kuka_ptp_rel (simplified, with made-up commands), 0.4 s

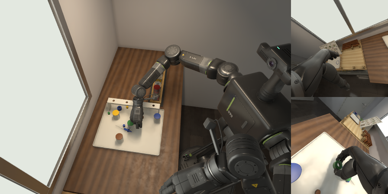R joints 77 58 -99 86 117 -43 -58, 478 -268 80, 0 0 -100, 37 93 0, 24, tips 15 25 124, 24 64 126, 7 65 125, -10 40 59, -21 40 54. L joints 110 39 -55 87 74 -113 40, 480 235 560, 0 0 -100, -100 0 0, 96, tips 15 12 123, 21 -106 124, 4 -106 125, -13 -107 122, -28 -104 102. Torso joints 352. Base. Camera 618 339 1154, -17 -59 -79, -96 28 0

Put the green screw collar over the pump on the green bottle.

R: PTP_REL {A1 6.31, A2 11.72, A3 0.01, A4 5.04, A5 1.98, A6 -5.59, A7 0.94}
R: GRIP(9.2)
R: SET_ring({ring_x 0.2, ring_y 1.6, ring_z -2.8})
R: SET_little({little_x -0.5, little_y 1.3, little_z -2.0})
L: PTP_REL {A1 -0.06, A2 -0.01, A3 -0.04, A4 -0.06, A5 -0.04, A6 0.08, A7 -0.05}
